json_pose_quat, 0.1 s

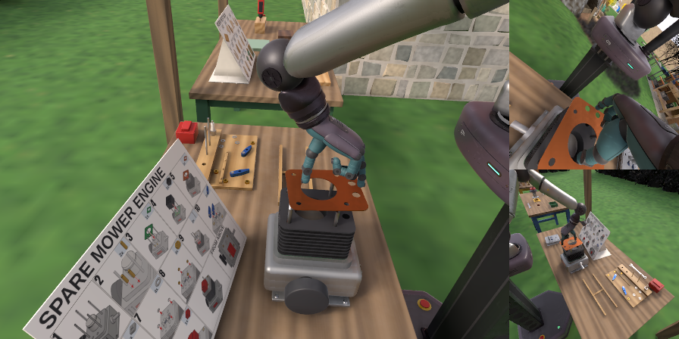R 404 53 248, 2 7 -100, -100 1 -2, 60, tips 15 -3 124, 15 101 125, 6 44 74, -10 40 66, -21 39 60. Base. Camera 530 558 628, 3 -81 -59, -100 -6 3
{"arm": {"position": [0.404, 0.053, 0.248], "rotation": [0.030, -0.703, 0.710, 0.019], "gripper": 0.060, "thumb": [0.015, -0.003, 0.124], "index": [0.015, 0.101, 0.125], "middle": [0.006, 0.044, 0.074], "ring": [-0.010, 0.040, 0.066], "little": [-0.021, 0.039, 0.060]}, "base": [0.000, 0.000, 0.000]}

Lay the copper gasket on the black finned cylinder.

{"arm": {"position": [0.464, 0.055, 0.253], "rotation": [0.010, -0.704, 0.710, 0.003], "gripper": 0.051, "thumb": [0.015, 0.003, 0.124], "index": [0.015, 0.094, 0.126], "ring": [-0.010, 0.041, 0.066]}}
